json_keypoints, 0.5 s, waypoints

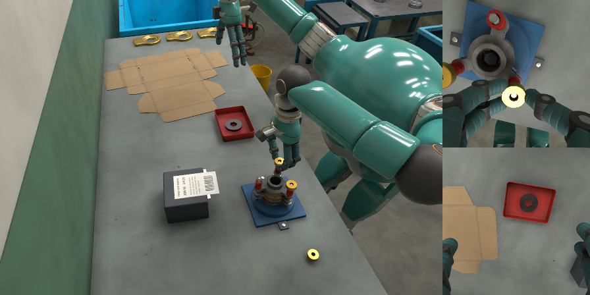R 400 -259 272, 0 0 -100, 0 100 0, 126, tips 0 -75 146, 12 74 147, -12 74 147. L 413 77 121, 1 0 -100, 5 -100 0, 16, tips 0 16 145, 12 -17 146, -12 -17 146. Base. Camera 778 530 715, -29 -66 -70, -91 42 -1
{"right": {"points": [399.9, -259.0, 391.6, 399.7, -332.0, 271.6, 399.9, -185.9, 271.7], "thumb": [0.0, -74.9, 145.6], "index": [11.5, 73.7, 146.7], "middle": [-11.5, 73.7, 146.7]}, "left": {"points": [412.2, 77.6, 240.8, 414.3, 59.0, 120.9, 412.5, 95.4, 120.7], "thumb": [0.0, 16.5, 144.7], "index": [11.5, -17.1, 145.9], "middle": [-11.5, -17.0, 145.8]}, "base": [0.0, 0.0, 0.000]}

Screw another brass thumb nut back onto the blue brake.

{"right": {"points": [400.0, -258.8, 391.7, 399.9, -331.8, 271.7, 400.1, -185.7, 271.7]}, "left": {"points": [410.0, 79.7, 241.5, 401.4, 74.4, 121.5, 420.9, 83.4, 121.6], "thumb": [0.0, -4.4, 134.7], "index": [11.5, 0.1, 139.1], "middle": [-11.5, -0.2, 139.0]}, "base": [0.0, 0.1, 0.000]}
